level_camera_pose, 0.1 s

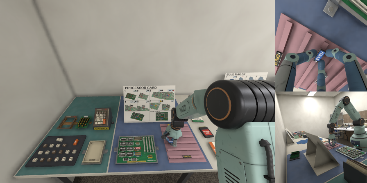R 223 662 381, 0 100 -1, -3 1 100, 22, tips 0 -19 147, 17 10 146, -15 10 146. Base. Camera 690, 0 56 83, 100 0 0
R556665345500600499497501600022t500500500i500500500m500500500 B500500500

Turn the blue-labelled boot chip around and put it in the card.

R554660345500600500488500599019t500502500i499499500m500499500
